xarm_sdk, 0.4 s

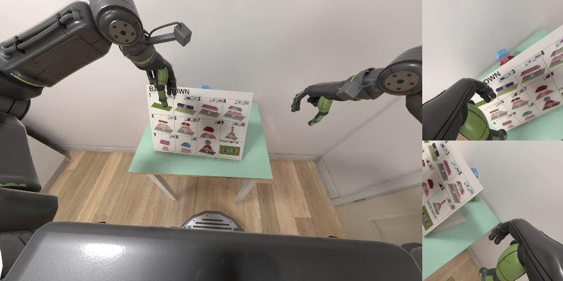R 445 -284 1012, -1 0 -100, 91 42 -1, 54, tips 15 13 124, 24 81 125, 6 81 125, -10 41 66, -21 39 60. L 450 156 1061, -19 -1 -98, -98 0 19, 60, tips 15 -9 124, 24 -84 126, 6 -84 125, -10 -41 66, -21 -39 59. Base. Head 3 55. Camera 94 3 1343, 57 3 -82, 5 -100 0
right.set_servo_cartesian([445.1, -284.0, 1011.9, -179.5, 0.0, 114.6])
right.set_gripper_position(476)
right.move_thumb(15.0, 12.5, 124.5)
right.move_index(23.6, 81.4, 125.3)
right.move_middle(6.2, 81.2, 125.3)
right.move_ring(-10.0, 40.6, 65.8)
right.move_little(-21.3, 39.2, 59.6)
left.set_servo_cartesian([450.3, 156.0, 1061.1, 169.2, -0.3, -89.8])
left.set_gripper_position(533)
left.move_thumb(14.5, -9.1, 124.2)
left.move_index(23.8, -84.3, 125.6)
left.move_middle(6.1, -84.3, 125.3)
left.move_ring(-9.6, -40.6, 65.9)
left.move_little(-20.9, -38.7, 59.2)
base.move(0.0, 0.0, 0.0)
head.move(3.0, 54.9)

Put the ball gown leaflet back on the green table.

right.set_servo_cartesian([445.6, -283.8, 1012.2, -179.5, 0.0, 114.6])
right.move_thumb(15.1, 12.2, 124.5)
right.move_index(23.6, 81.6, 125.3)
right.move_middle(6.1, 81.4, 125.4)
right.move_ring(-10.0, 40.6, 65.7)
right.move_little(-20.9, 39.3, 59.6)
left.set_servo_cartesian([434.9, 163.8, 1061.8, 170.9, -0.5, -89.8])
left.set_gripper_position(534)
left.move_thumb(14.6, -9.2, 124.2)
left.move_index(23.4, -84.7, 125.5)
left.move_middle(6.3, -84.6, 124.8)
left.move_little(-21.1, -38.8, 59.1)
